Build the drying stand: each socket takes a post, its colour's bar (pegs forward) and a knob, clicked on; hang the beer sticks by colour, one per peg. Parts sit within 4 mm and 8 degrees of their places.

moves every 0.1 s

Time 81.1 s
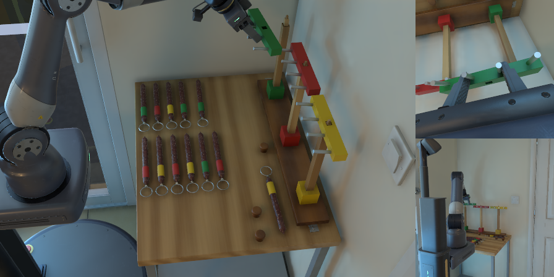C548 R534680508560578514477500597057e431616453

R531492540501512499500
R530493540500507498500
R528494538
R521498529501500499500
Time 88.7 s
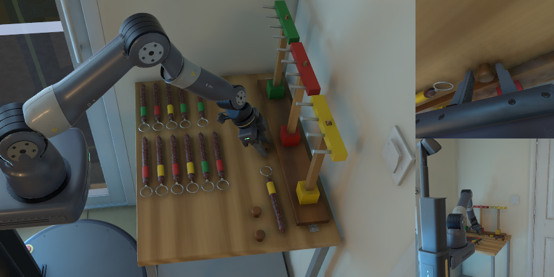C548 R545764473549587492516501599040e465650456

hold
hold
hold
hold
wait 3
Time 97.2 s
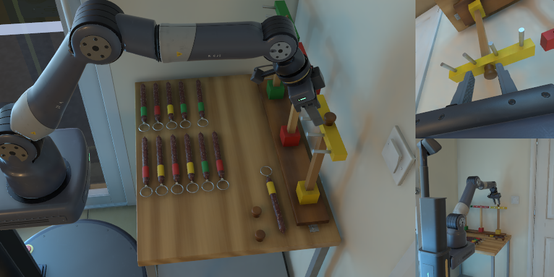C548 R560679427549587497505500600040e449623426

R453510491500511498500
R456520490500510498500
R462530490499510499500
R469537490499511499500
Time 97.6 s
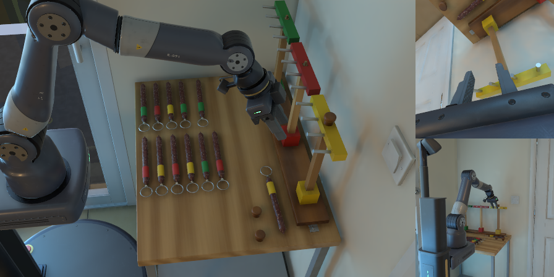C548 R542689423550586489521501598040e433612426

R478543491499511499500
R484546492500511499500
R490549493500511499500
R493548493499510499500
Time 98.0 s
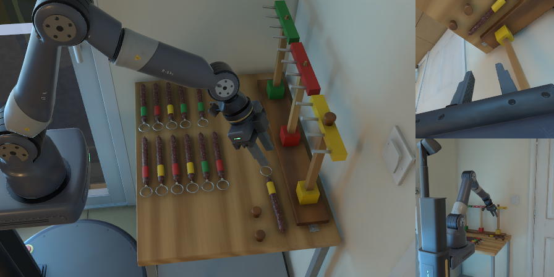C548 R536710419549585479537501593040e435613427

R496549494499510499500
R498549494500511499500
R498549494500511498500
R499548494500511498500
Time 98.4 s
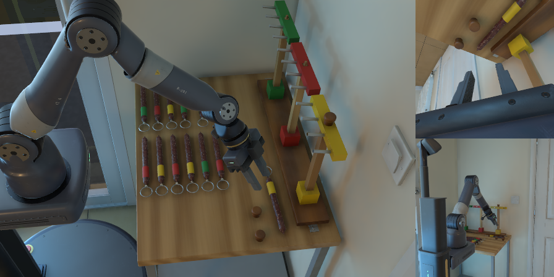C548 R535732417547583471551501586040e447621429

R500546495500510498500
R500543495499509498500
R500535497499507499500
R499523498500505499500
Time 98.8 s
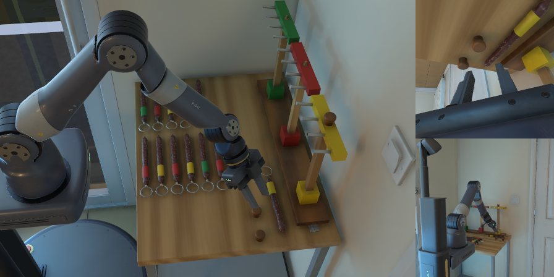C548 R536749415544582465562501579040e458632431

R499512499
hold
hold
hold
R498511499
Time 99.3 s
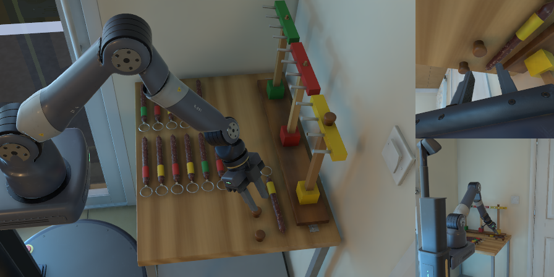C548 R536751415544582464562500578040e460634431

R498523499
R499525500
R499520500
R499515500
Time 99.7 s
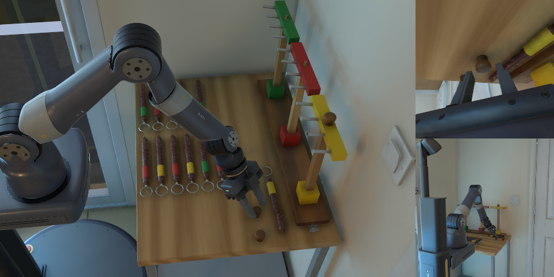C548 R535761415544582464562500578040e465640432

R499510499
R499505499
hold
hold
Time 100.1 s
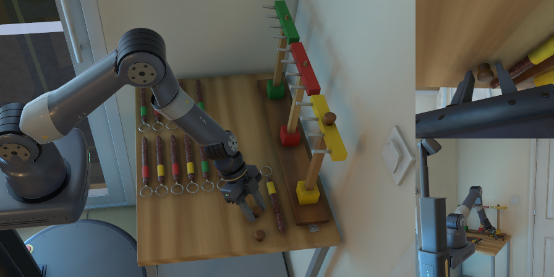C548 R535764415544582464562500578040e467643432

R499498500500500500485
hold
hold
hold
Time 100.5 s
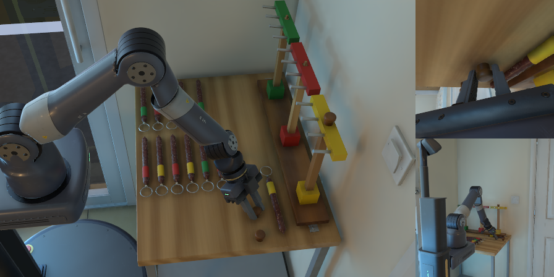C548 R535764415544582464562500578027e467642432

hold
hold
R500482501500499500500
R500464503500497500500
R498453508500495500500
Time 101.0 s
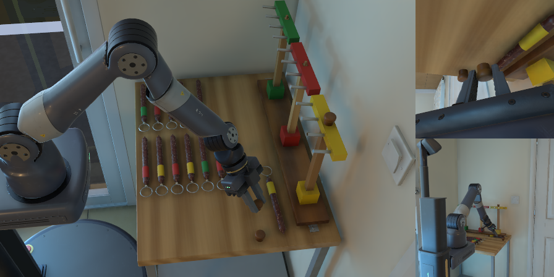C548 R535754416545582465560500580027e463637432

R498451512500494500500
R498449516500494500500
R498450519500494500500
R498450521500494500500
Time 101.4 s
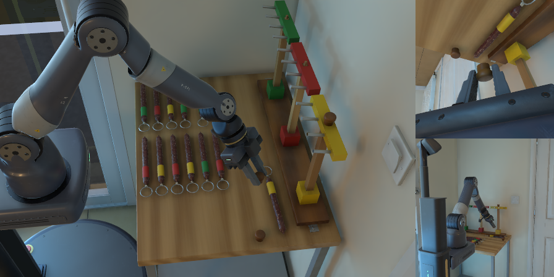C548 R535732424549582470552500585027e450624433

R499451521500494500500
R501452522500493500500
R502451523500493500500
R503453524500494500500
